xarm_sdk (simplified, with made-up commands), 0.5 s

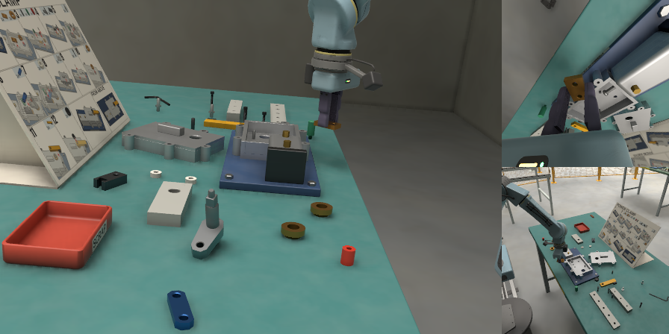R 462 -262 92, 0 0 -100, 58 82 0, 23. Base. Camera 573 727 317, 1 -95 -31, -100 -4 8
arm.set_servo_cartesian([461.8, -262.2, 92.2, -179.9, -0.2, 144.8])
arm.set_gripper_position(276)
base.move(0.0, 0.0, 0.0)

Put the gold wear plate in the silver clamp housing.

arm.set_servo_cartesian([482.5, -249.6, 111.0, -179.9, -0.1, 189.3])
arm.set_gripper_position(162)
